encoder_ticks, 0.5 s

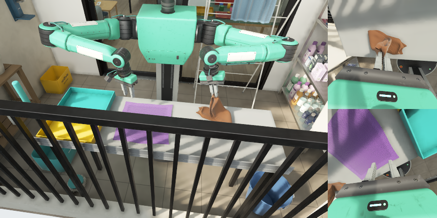R joints 106 48 -102 127 -83 78 -74, 453 -160 115, 4 8 -100, -46 -88 -9, 37. L joints 101 56 -92 132 -92 105 -123, 445 272 146, 12 28 -95, -28 -91 -30, 5. Torso joints 582. Base. Camera 1257 91 829, -71 -6 -71, -10 100 1
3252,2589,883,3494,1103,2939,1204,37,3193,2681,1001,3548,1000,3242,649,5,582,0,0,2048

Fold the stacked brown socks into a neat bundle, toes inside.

3256,2617,879,3493,1105,2944,1176,37,3185,2516,859,3588,921,3194,795,4,582,0,0,2048
